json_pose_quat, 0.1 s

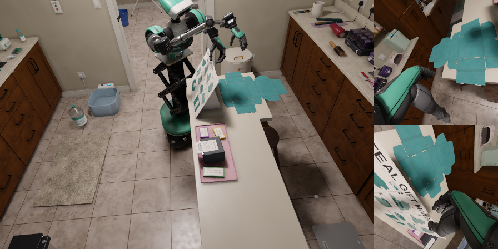R 615 -158 1164, 21 -67 -71, 53 69 -50, 29, tips 15 25 124, 21 69 125, 4 69 125, -12 70 122, -27 72 109. L 477 227 1060, 0 0 -100, -100 0 0, 96, tips 15 12 123, 21 -106 124, 4 -106 125, -12 -107 122, -28 -104 102. Base. Camera 1643 -1211 2007, -58 44 -68, 66 75 -8
{"right": {"position": [0.615, -0.158, 1.164], "rotation": [0.199, 0.222, 0.897, -0.326], "gripper": 0.029, "thumb": [0.015, 0.025, 0.124], "index": [0.021, 0.069, 0.125], "middle": [0.004, 0.069, 0.125], "ring": [-0.012, 0.070, 0.122], "little": [-0.027, 0.072, 0.109]}, "left": {"position": [0.477, 0.227, 1.060], "rotation": [0.001, 0.707, -0.707, 0.000], "gripper": 0.096, "thumb": [0.015, 0.012, 0.123], "index": [0.021, -0.106, 0.124], "middle": [0.004, -0.106, 0.125], "ring": [-0.012, -0.107, 0.122], "little": [-0.028, -0.104, 0.102]}, "base": [0.000, 0.000, 0.000]}

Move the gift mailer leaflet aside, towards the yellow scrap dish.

{"right": {"position": [0.606, -0.171, 1.140], "rotation": [0.198, 0.222, 0.898, -0.326], "little": [-0.027, 0.071, 0.110]}, "left": {"position": [0.477, 0.226, 1.061], "rotation": [0.000, 0.707, -0.707, 0.000]}}
